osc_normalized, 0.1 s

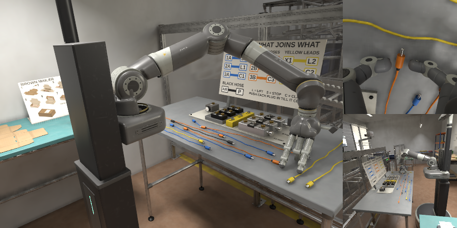R 539 -437 3, -1 0 -100, -99 -11 1, 29, tips 0 -27 157, 30 125 157, 0 25 160, -30 125 157. Base. Camera -375 -801 521, 58 75 -32, 77 -63 -8

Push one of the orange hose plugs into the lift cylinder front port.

[0.000, 0.000, 0.000, 0.000, 0.000, 0.000, 0.72, 0.000, 0.007, -0.010, 0.000, 0.000, 0.000, 0.000, -0.011, -0.005, 0.000, 0.000, 0.000, 0.000, 0.000, 0.000]
